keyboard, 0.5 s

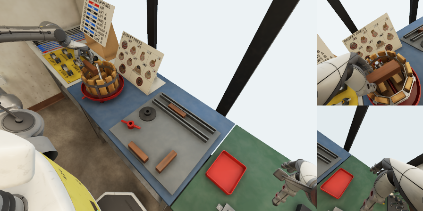R 377 477 111, 0 100 0, 71 0 70, 104, tips 9 -10 133, 25 112 135, 7 113 135, -11 113 131. L -416 558 784, 2 99 -13, -68 -8 -73, 25, tips 15 -29 134, 26 -69 136, 7 -69 135, -11 -47 60. Base. Camera 782, 3 77 64, 100 -3 0

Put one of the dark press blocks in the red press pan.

L> d7 f57 s5 q1 x15 thumb 1 0 0
